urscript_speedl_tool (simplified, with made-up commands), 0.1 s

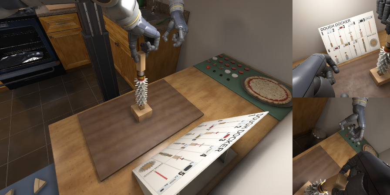R -12 231 418, -1 100 0, 68 1 74, 17, tips 16 24 124, 15 69 126, 6 44 74, -10 40 66, -21 39 60. L 112 269 595, -34 91 -22, -54 0 84, 30, tips 16 -16 107, 16 -78 108, 6 -44 74, -10 -40 66, -22 -39 59. Base. Camera 584, 1 72 69, 100 -2 0

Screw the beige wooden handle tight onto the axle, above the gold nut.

right: speedl(in_tool([-0.003, -0.003, -0.002, 0.02, 0.01, 1.92]), a=5)
right: rq_move(225)
right: set_thumb([0.000, 0.000, 0.000])
right: set_index([0.000, -0.011, 0.000])
right: set_middle([0.000, 0.000, 0.000])
right: set_ring([0.000, 0.000, 0.000])
right: set_little([0.000, 0.000, 0.000])
left: speedl(in_tool([0.000, 0.000, 0.000, 0.00, 0.00, 0.00]), a=5)
left: rq_move(177)
left: set_thumb([0.000, 0.000, 0.000])
left: set_index([0.000, 0.000, 0.000])
left: set_middle([0.000, 0.000, 0.000])
left: set_ring([0.000, 0.000, 0.000])
left: set_little([0.000, 0.000, 0.000])
set_base([0.000, 0.000, 0.00])
